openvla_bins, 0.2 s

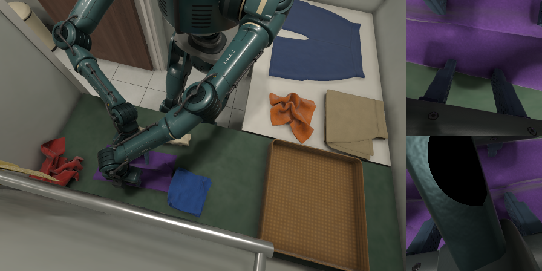R -260 96 719, -6 79 61, -100 -5 -3, 76. L -271 175 698, -7 50 86, 99 16 -2, 48. Base. Camera 1530, 5 -36 -93

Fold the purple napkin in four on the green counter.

128 128 128 128 128 128 176 128 129 130 128 128 128 110 128 128 128
